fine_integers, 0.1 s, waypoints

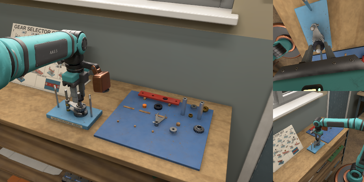R 559 -43 107, 1 0 -100, 96 -29 0, 37. Base. Camera -205 -327 619, 85 6 -52, 9 -100 3
55868,-4305,10671,25270,18655,116,3714,0,0,0

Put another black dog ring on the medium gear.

55903,-4217,8436,25262,18647,116,2912,65,11,1
